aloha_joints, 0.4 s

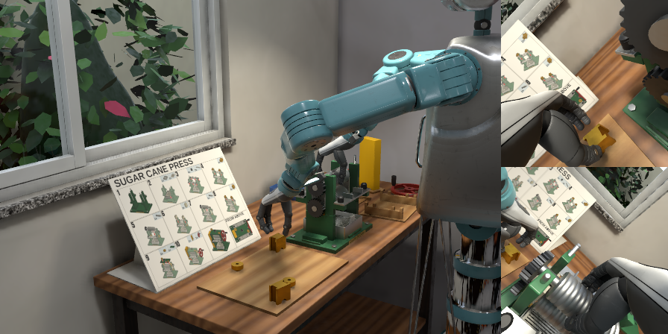R joints 90 9 -113 106 42 -78 110, 434 11 176, 0 0 -100, 100 1 0, 43, tips 15 14 125, 22 72 125, 4 72 126. L joints 74 43 -110 97 29 -49 84, 492 209 67, -5 1 -100, -100 5 5, 39, tips 15 -20 124, 21 -74 126, 4 -74 125. Torso joints 406. Base. Camera -343 1433 647, 58 -77 -26, -80 -60 -2
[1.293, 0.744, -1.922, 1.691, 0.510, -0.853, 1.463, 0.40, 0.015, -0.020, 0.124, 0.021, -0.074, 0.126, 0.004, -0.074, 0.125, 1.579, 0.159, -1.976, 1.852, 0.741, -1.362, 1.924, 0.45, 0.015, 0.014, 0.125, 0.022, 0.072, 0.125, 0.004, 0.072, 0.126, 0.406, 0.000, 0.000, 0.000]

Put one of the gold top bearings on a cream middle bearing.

[1.243, 0.713, -1.915, 1.631, 0.470, -0.826, 1.482, 0.26, 0.015, -0.026, 0.124, 0.021, -0.065, 0.126, 0.004, -0.065, 0.125, 1.557, 0.153, -1.984, 1.838, 0.721, -1.356, 1.927, 0.48, 0.015, 0.013, 0.125, 0.022, 0.073, 0.125, 0.004, 0.073, 0.126, 0.406, 0.000, 0.000, 0.000]
